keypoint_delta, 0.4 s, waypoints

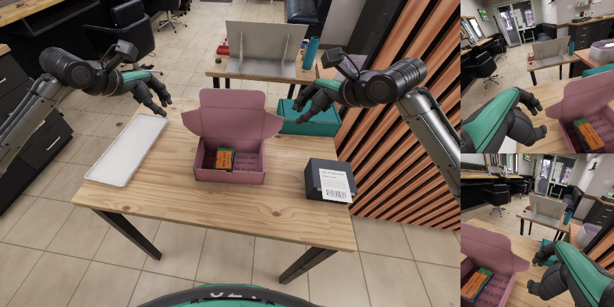R 180 339 416, -43 90 9, 15 -3 99, 34, tips 15 23 124, 24 71 126, 6 74 125, -10 40 66, -22 39 60. L -177 336 440, 44 90 4, 1 4 -100, 27, tips 15 -25 124, 24 -68 125, 6 -67 125, -10 -40 66, -22 -39 59. Base. Head 1 48. Camera 571, 0 77 64, 100 0 0

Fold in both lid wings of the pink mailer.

R494527529483492527492493505t500504500i500496499m500494500r500500500l501500500 L510532531521490508508491516t500500500i500501500m500499500r500500501l501500499 B500500500
